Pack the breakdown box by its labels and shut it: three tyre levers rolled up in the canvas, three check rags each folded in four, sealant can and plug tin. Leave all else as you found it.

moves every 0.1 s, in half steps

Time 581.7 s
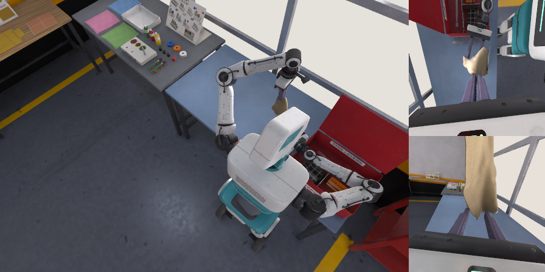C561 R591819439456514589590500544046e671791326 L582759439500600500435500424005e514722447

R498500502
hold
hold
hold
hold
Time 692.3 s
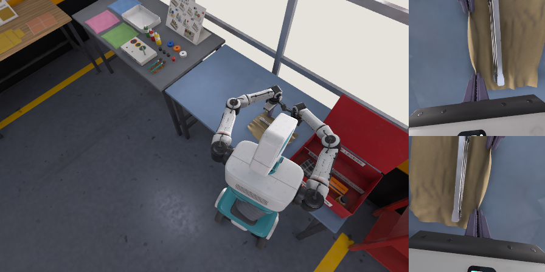C561 R620873454500600500572500570003e640785385 L591873487499600500428500431003e523797456

R498496498504500496500 L498494498504500496500
R496492496508500494500 L496488496508500492500
R494486494510500490500 L492482494512500488500
R494484492512500488500 L492478492512500486500
R494482492514500486500 L492478492514500486500
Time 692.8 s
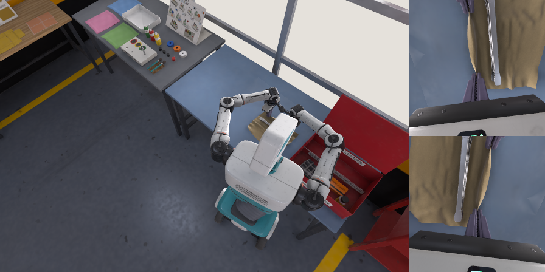C561 R619871453508599507571489569003e643780383 L589869486508599508428511431003e512795459

R492484492514500488500 L490478490513500484500
R490484492514500488500 L488480488513500484500
R490484490512500486500 L488482488514500486500
R490486490512500486500 L488486486516500485500
R490490488514500486500 L485488484516500485500
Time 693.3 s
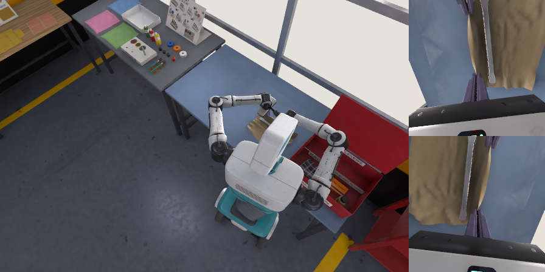C561 R617866451520596519569473567003e642771381 L587864483521596521431530434003e497794459

R488490488514500486500 L483490485514500486500
R488490488514500486500 L483490485514500486500
R488492488514500486500 L481494483512500486500
R486494486514500488500 L481496481512502488500
R485496484514500486500 L481500483512502488500
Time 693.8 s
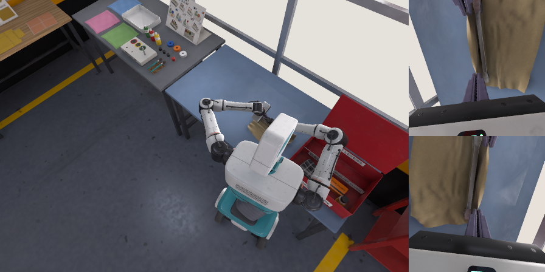C561 R613864447533589532564453561003e637764382 L581862478535587534437549440003e483795457

R485498484514500486500 L483502485512500488500
R485502484514500486500 L481506485512500488500
R486506486512500486500 L483512485512500488500
R488508488512500488500 L486514486512500488500
R490510488510500490500 L490514488510500490500
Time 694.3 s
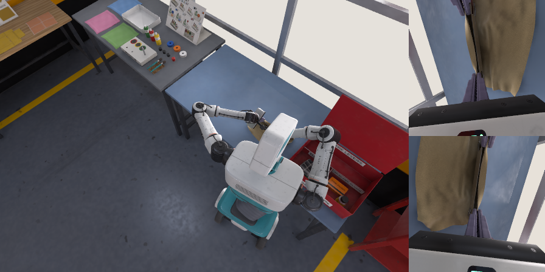C561 R609864444544580542557440556003e628763385 L577863474544579542443561445003e473799453

R492508490508500492500e486518510 L494512490508500494500
R494506494506500494500e496524508 L494508494504500496500e492502494
L496504498502500498500
R498500500502500498500
R500500500
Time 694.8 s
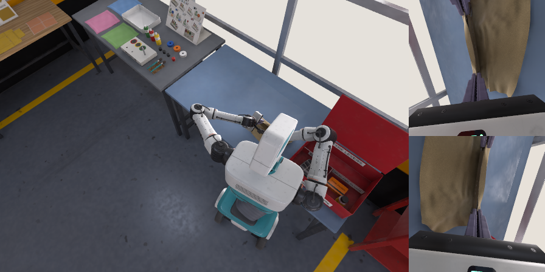C561 R608866442548574547553433552003e626766387 L575865473548575546446567449003e470800452

hold
hold
hold
R500500498 L500502500
R502500498
hold
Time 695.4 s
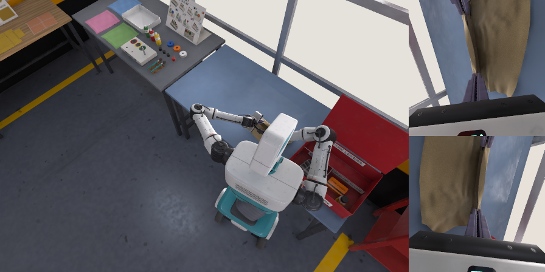C561 R608866442548574547553433552003e626766387 L575866473548575546446567449003e470800452

hold
L500500502
hold
R500500500500500500519 L500500500500500500519
Re512510500
R498502498498500500500
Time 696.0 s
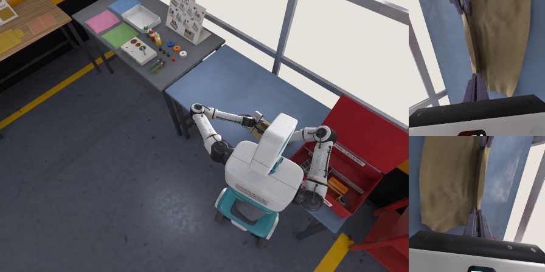C561 R608866442548574546553433552017e628767387 L575866473548575546446566449004e470800452

R498502498498500502500e514516500 L498500498
Re512514500 L498500498498500500500
R498500498 L498500498498500502500
hold
R498500498498500500500
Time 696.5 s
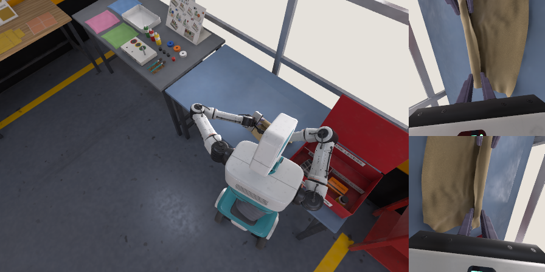C561 R607866441548575546554434552022e630769387 L575866473547575545445566448022e470800452

hold
hold
hold
R494504494496500506500 L494504494496500504500
R488508488492500510500 L488508488490500508500
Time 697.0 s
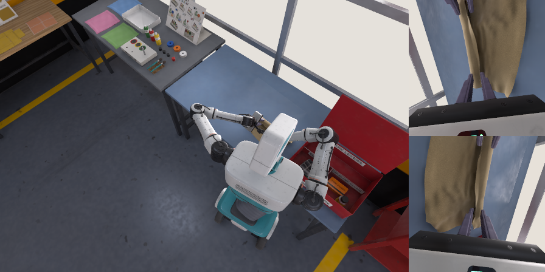C561 R606867440545578544556437554022e630769387 L574866472546577544444563447022e470800452

R483510483488500512500 L483510483486500512500
R479512479485500517500 L481512481485500517500
R479512479483500519500 L483510483485500519500
R481510483481500519500 L486508486485500519500
R481506485481500519500 L486506488483500517500
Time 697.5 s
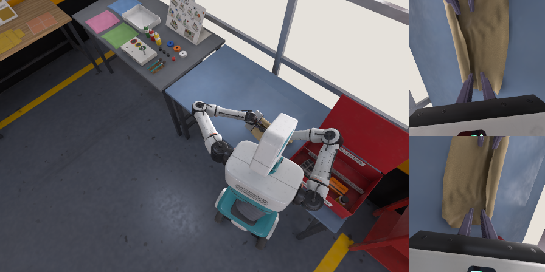C561 R601869435532590531564456562022e636771384 L570869467533589532435546439022e473797454

R483504485483500519500 L486504488483500517500
R481498483483500519500 L486500488485500517500
R479494483483500517500 L486494488485500519500
R479492483483500517500 L484492489483500519500
R477492483483500519500 L484492489483500517500
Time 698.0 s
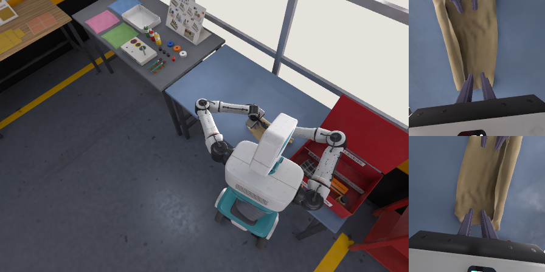C561 R596868431516598515570478568022e642773382 L565868464517597517430524433022e479794456

R475492481483500519500 L484494487483500517500
R471492477485500517500 L484492487485498517500
R473494477486500512500 L481492485485498517500
R475496479488500510500 L477494483486500514500
R477496483490500510500 L480496487490500512500
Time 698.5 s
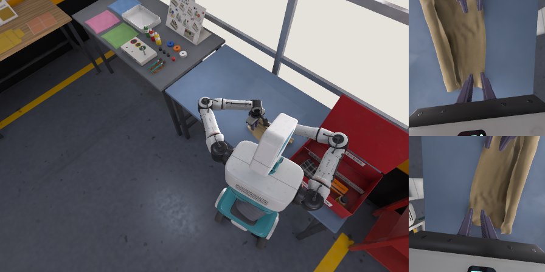C561 R588866425503600502572496570022e644776381 L560866460503600503428504431022e483792457

R484496487492500506500e502506500 L486496490492500508500e508490502
R492498492496500504500 L492498494
L498500498498500502500
hold
hold
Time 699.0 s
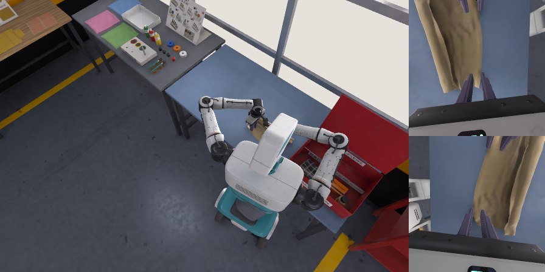C561 R587866423500600500572500570022e645777381 L559866459499600500428499431022e484791458

R498512500500500500506 L498514500500500500506
R496526498 L498526500
R496530498 L496530500
R496530498 L496528500
R498530498 L498530500
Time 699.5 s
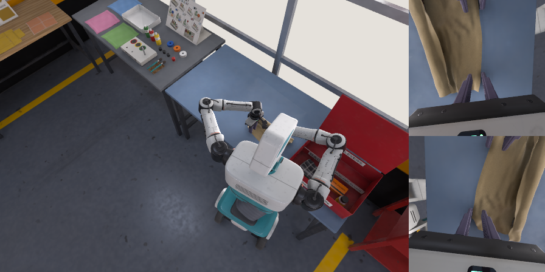C561 R586872423500600500572500570028e644780382 L558872459499600500428499431028e484794458

R498526500 L500528500
R500516500 L500516500
L500506498
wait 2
R502508500500500500490 L500506500500500500490
R504508502500500500490 L502506502500500500490
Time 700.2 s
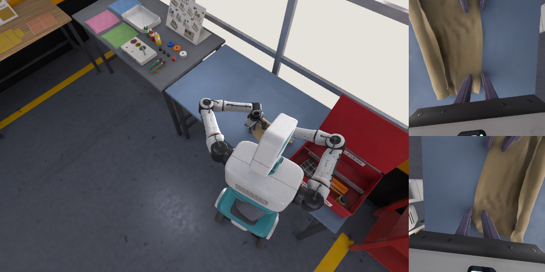C561 R586875423500600500572500570028e644782382 L558875459500600500428500431028e484795457

R506508504498500498490 L504506504500500500490
R508508506 L506506506
R508508506500500500491 L506506506500500500491
R510508506500500500491 L506506506500500500491
R508508506500500498491 L506506506500500500491
